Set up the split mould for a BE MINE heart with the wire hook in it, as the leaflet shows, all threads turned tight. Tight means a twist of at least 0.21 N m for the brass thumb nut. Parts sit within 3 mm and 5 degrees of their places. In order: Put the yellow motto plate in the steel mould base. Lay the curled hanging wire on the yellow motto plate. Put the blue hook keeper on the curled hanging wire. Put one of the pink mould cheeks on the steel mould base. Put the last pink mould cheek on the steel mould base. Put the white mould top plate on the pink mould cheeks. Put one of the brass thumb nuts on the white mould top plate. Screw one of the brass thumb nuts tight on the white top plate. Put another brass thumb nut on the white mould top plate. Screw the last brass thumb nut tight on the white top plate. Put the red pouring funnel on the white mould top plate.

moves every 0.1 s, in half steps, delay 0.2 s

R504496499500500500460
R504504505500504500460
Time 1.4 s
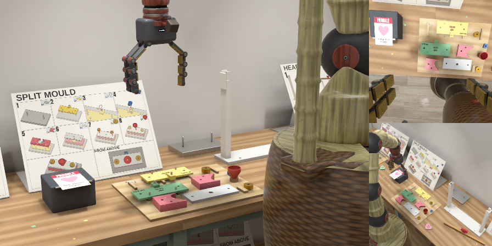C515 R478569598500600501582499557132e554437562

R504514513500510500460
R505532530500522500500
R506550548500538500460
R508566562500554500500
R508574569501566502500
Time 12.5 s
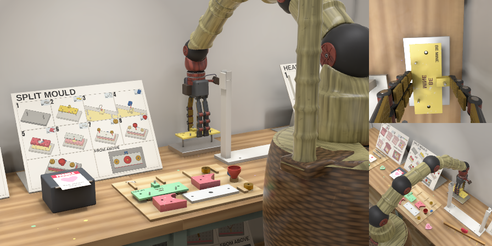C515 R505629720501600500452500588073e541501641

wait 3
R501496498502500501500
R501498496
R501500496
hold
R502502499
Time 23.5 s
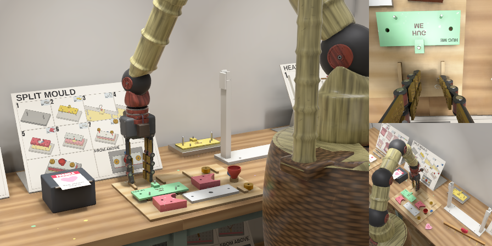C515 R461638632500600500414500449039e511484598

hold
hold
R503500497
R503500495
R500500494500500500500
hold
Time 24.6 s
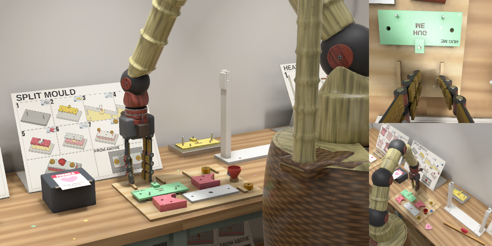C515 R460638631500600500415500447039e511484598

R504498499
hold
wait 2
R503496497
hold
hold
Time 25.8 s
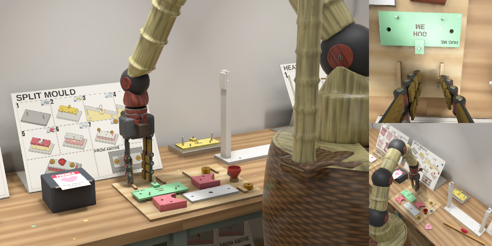C515 R461638631500600500415500447039e511484598

R482486497500526500500
R478492496500532500500
R478496496500530500500
R482496497500522500500
R491496498501512502500
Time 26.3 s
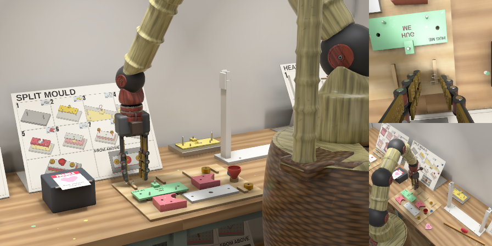C515 R456637631501600500406500465039e509485597

hold
R504496499500502500500
hold
hold
R499504498501498502500
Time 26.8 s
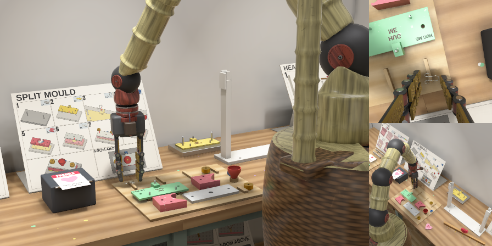C515 R454636630500600500404500473039e508485596

R497510497
R499512496
R499510498
hold
hold
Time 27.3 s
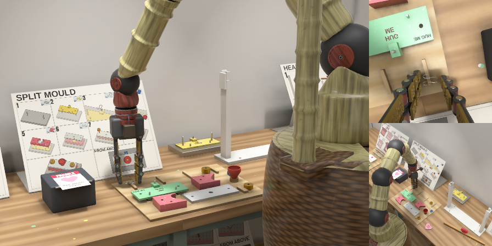C515 R453639630500600500404500472039e507487597

hold
hold
R502496501500500500489
hold
hold
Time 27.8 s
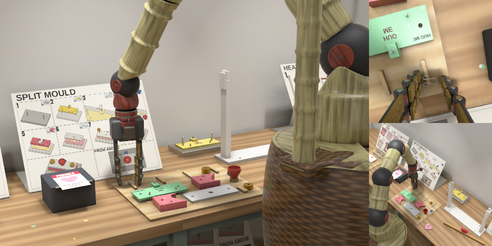C515 R453640630500600500404500472039e507487597

hold
hold
hold
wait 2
R504482499
R505464503
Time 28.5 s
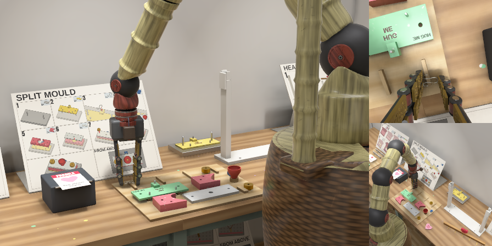C515 R453640630500600500404500472031e507487597

R513444517501504502500
R527436536501512502500
R543438560500522500500
R555450577500530500500
R559462585498536501500
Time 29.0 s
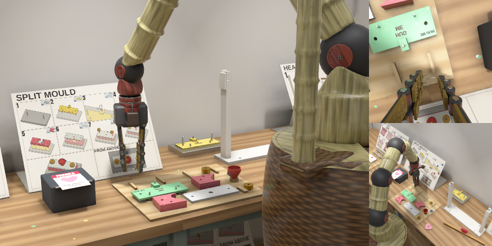C515 R458627637499600501402499480031e514478598

R560470582499538502500
R557474579501538502500
R554474576502538499500
R554474574502540499500
R551478572502540501500
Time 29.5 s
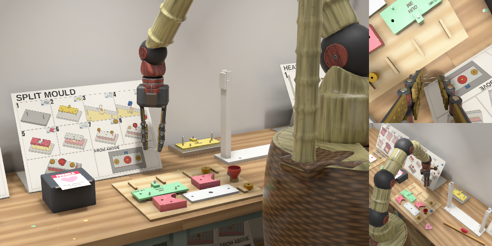C515 R473620658497600500401497513031e525475607

R547484573502538501500
R543486575501538502500
R542492575500538500500
R538494576502538499500
R536498579502538501500
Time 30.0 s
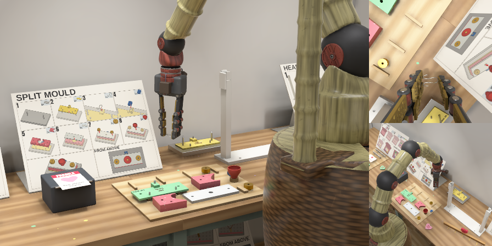C515 R485617677496600502412496547031e533475616

R535498581502540501500
R538500583502538501500
R535502588502538501500
R539506593502538501500
R540510597502538501500
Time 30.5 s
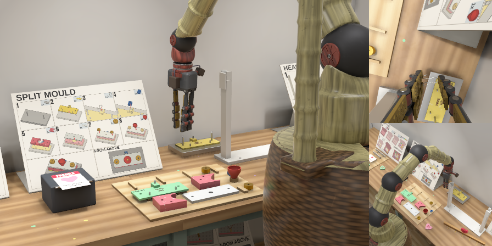C515 R493617699496600504433495574031e538482626

R537516595504534501500
R535526588504530499500
R526538565502520499500
R516548539502510501500
R507544515
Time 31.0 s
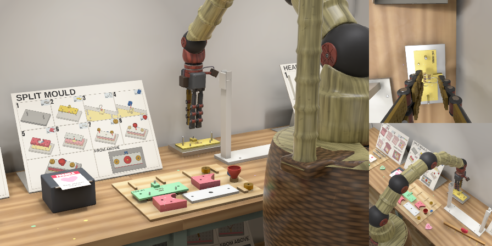C515 R502623722498600505456494590031e542497639

R502532501
R499514498
R501504496502500499500
hold
hold
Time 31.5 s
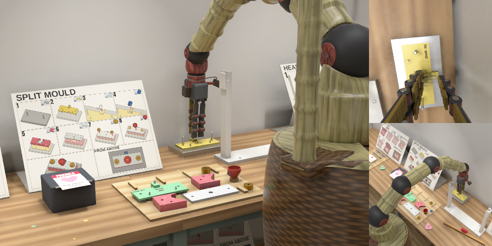C515 R503631724497600507457493590031e542503641

hold
hold
hold
R499496496
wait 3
R501498498
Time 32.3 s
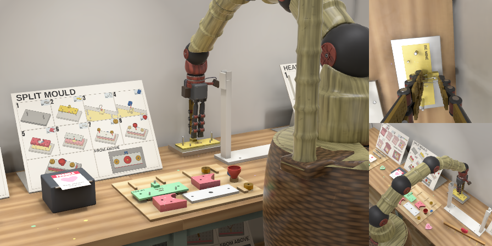C515 R503631724498600507457493590031e541502641

R502502499500502500500
R502504499
R502506499
R501506498
R503506497
R501504498501500502500
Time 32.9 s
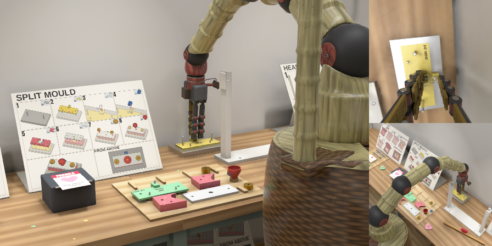C515 R503633724498600507458493591031e541504641

R501504498
R501502498
hold
R501496498
hold
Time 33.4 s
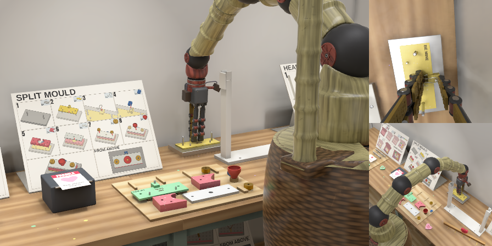C515 R503635724497600507458493591031e541505642

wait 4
R500496500
hold
hold
R502496499
hold
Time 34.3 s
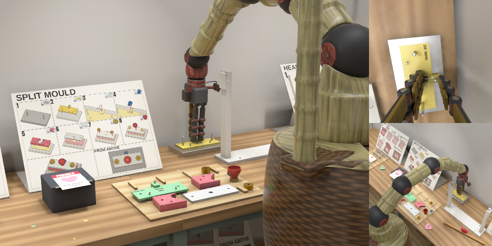C515 R503635724497600507458493591031e541505642

hold
R501498498500500500508
hold
hold
hold
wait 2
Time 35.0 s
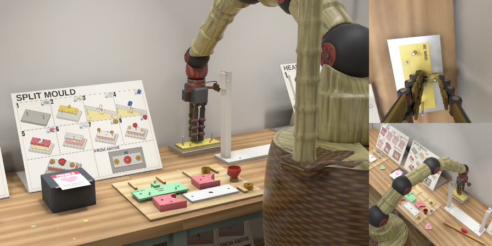C515 R503635724497600507458493591034e541505642

hold
hold
R501494498500506500493
R501496498498510501500
R499496498498516501500
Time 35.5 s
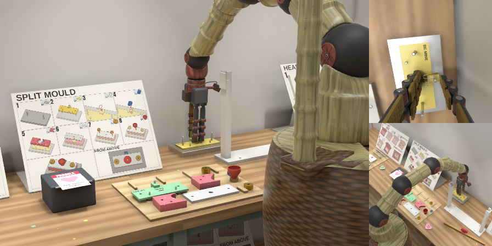C515 R503635724497600507459493591039e541505642

R501496498498522501500
R501496498500530500500
R501498498498536501500
R499498498498540501500
R501498498498540501500
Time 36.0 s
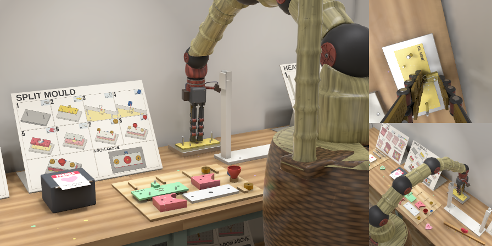C515 R503635724498600506481494598032e541505642

R501498498498540501500
R501498498498540501500
R501498498498540501500
R501498498498540499500
R501498498496540499500
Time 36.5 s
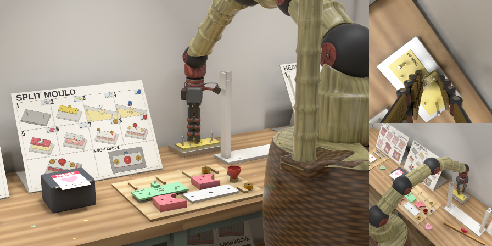C515 R503635724499600505517495598032e541506642

R501498498496540501500
R501498498498540501500
R501498498498540501500
R501500498498540501500
R502498499498540501500
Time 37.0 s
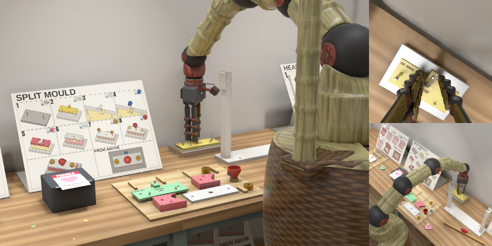C515 R503635724500600503551498586032e540508643

R500496500498540501500
R499494498498540501500
R501496496498540501500
R501496498498540501500
R501498498498534501500
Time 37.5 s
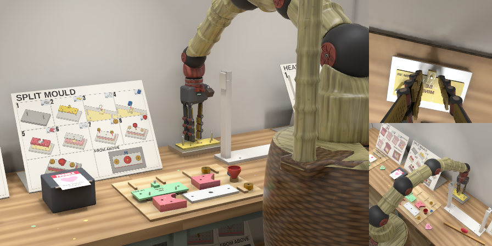C515 R503635724500600501578499562032e540509643

R500498500498528501500
R499498498500516500500
R501496498500506500500
hold
hold
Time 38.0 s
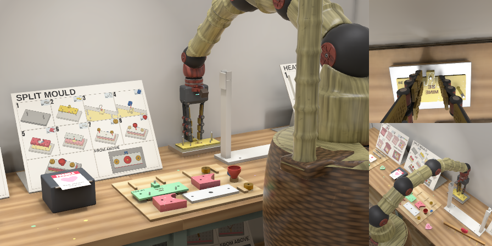C515 R503635724500600500589500545032e540510644

R501496498500500500489
hold
hold
hold
hold
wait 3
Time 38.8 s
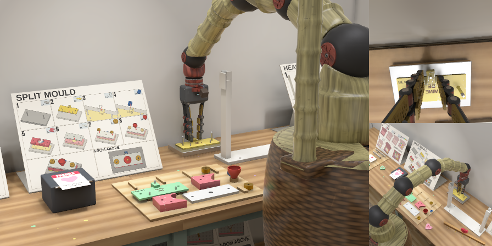C515 R503635724500600500589500545024e540510644

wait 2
R503496497501490502500
R503496495502480501500
R504496493502474499500
R503496491502476499500
R503496495502484499500
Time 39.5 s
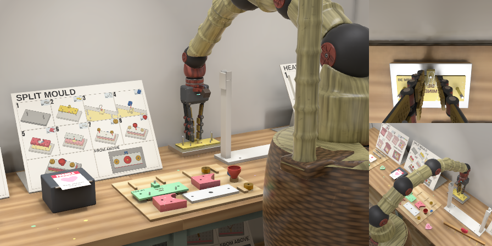C515 R503635724500600500583500555023e541509643

hold
hold
hold
R501496498500500500508
hold
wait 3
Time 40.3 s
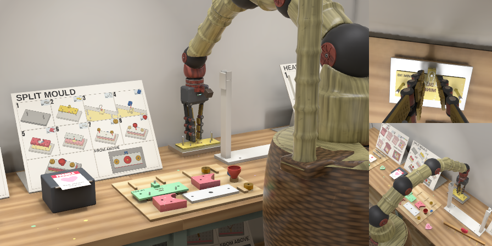C515 R503635723500600501579499561023e540508643

hold
hold
hold
R501480498
R499464496
R491442490
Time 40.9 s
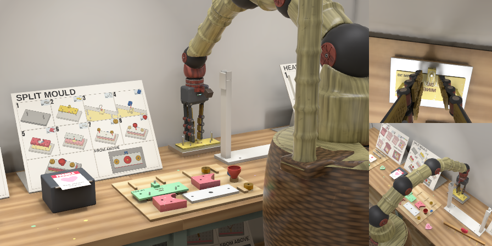C515 R503635723500600501579499561031e541507643

R483432478498502501500
R466430456500504500500
R457438434500508500500
R466454408500510500500
R487468395498512501500
